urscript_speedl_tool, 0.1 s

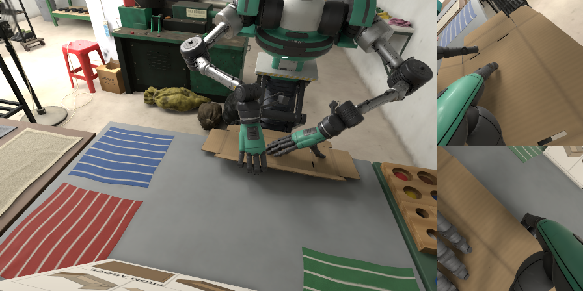R 149 534 563, 14 97 18, 7 17 -98, 96, tips 18 -31 114, 23 82 105, 4 84 111, -13 78 106, -34 71 92. L 298 560 619, 2 100 -2, 98 -2 -19, 96, tips 16 38 105, 27 -144 97, 7 -155 100, -16 -145 97, -39 -125 83. Base. Camera 1357, 3 65 76, 100 -5 0

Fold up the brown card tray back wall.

speedl(in_tool([0.000, 0.000, 0.000, 0.00, 0.00, 0.00]), a=5) # right
rq_move(0) # right
set_thumb([0.000, 0.000, 0.000]) # right
set_index([0.000, 0.000, 0.000]) # right
set_middle([0.000, 0.000, 0.000]) # right
set_ring([0.000, 0.000, 0.000]) # right
set_little([0.000, 0.000, 0.000]) # right
speedl(in_tool([0.000, 0.000, 0.000, 0.00, 0.00, 0.00]), a=5) # left
rq_move(0) # left
set_thumb([0.000, 0.000, 0.000]) # left
set_index([0.000, 0.000, 0.000]) # left
set_middle([0.000, 0.000, 0.000]) # left
set_ring([0.000, 0.000, 0.000]) # left
set_little([0.000, 0.000, 0.000]) # left
set_base([0.000, 0.000, 0.00])
